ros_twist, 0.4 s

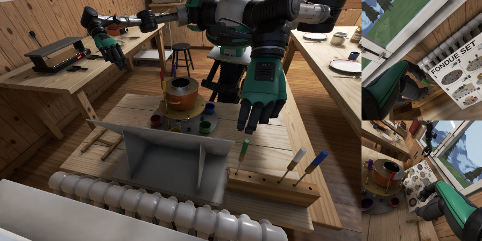R 657 -229 994, 6 24 -97, 26 93 25, 22, tips 15 28 124, 23 65 126, 6 65 125, -10 41 66, -22 39 59. L 729 313 996, -4 -1 -100, -95 -31 5, 22, tips 15 -28 125, 23 -66 126, 7 -65 126, -10 -40 66, -21 -39 60. Base. Camera 1034 368 1261, -58 -47 -67, -58 81 -7

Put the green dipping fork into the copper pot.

right_twist: {linear: {x: 0.000, y: 0.000, z: 0.000}, angular: {x: 0.00, y: 0.00, z: 0.00}}
right_gripper: {position: 0.022}
right_thumb: {thumb_x: 0.000, thumb_y: 0.000, thumb_z: 0.000}
right_index: {index_x: 0.000, index_y: 0.000, index_z: 0.000}
right_middle: {middle_x: 0.000, middle_y: 0.000, middle_z: 0.000}
right_ring: {ring_x: 0.000, ring_y: 0.000, ring_z: 0.000}
right_little: {little_x: 0.000, little_y: 0.000, little_z: 0.000}
left_twist: {linear: {x: 0.023, y: 0.038, z: -0.024}, angular: {x: 0.01, y: 0.01, z: 0.06}}
left_gripper: {position: 0.023}
left_thumb: {thumb_x: 0.000, thumb_y: 0.000, thumb_z: 0.000}
left_index: {index_x: 0.000, index_y: 0.000, index_z: 0.000}
left_middle: {middle_x: 0.000, middle_y: 0.000, middle_z: 0.000}
left_ring: {ring_x: 0.000, ring_y: 0.000, ring_z: 0.000}
left_little: {little_x: 0.000, little_y: 0.000, little_z: 0.000}
cmd_vel: {linear: {x: 0.000, y: 0.000}, angular: {z: 0.000}}
